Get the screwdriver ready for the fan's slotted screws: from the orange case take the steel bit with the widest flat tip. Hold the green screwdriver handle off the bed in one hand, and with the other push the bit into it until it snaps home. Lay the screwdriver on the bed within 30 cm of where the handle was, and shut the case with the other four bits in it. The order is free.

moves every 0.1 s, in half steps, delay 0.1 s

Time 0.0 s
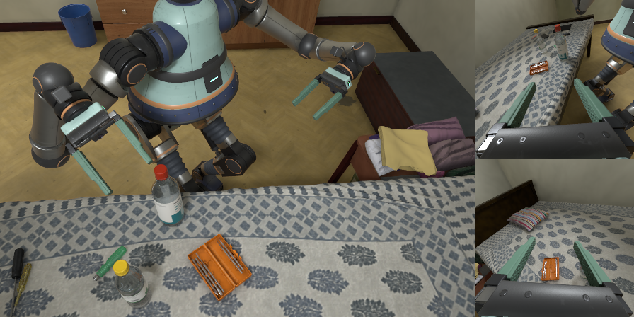C551 R453627337565541436424530442080e383667385 L550663426429545445447518583080e566667518

hold
R500496500 L500496500
R500488500e500488500 L500488500e500488500
R500476500e500476502 L500476500e500476500
R500466500e500466502 L500464500e500464500
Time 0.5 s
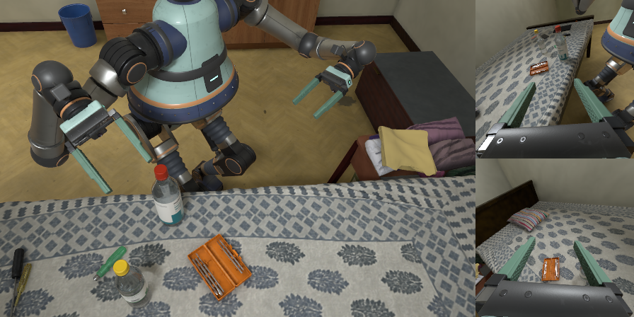C551 R453625337565541436424530442080e383664385 L550660426429545445447518583080e566665518

R500456500e500456498 L500456500e500458500
R500448500e500448492 L500448500e501454498
R500450500e499452496 L500452500e502456500
R500456500e500456498 L498456500e500458500
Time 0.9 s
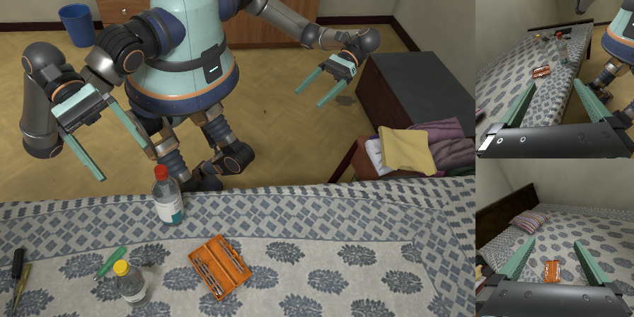C551 R453614337565541436424530442080e383654384 L550650426429545445447518583080e566655518

R500458500e500458500 L500458500e500458500
R500458500e500458500 L500458500e500458500
R500460500e500460502 L500462500e500458500
R500460500e500460502 L500460500e500458500
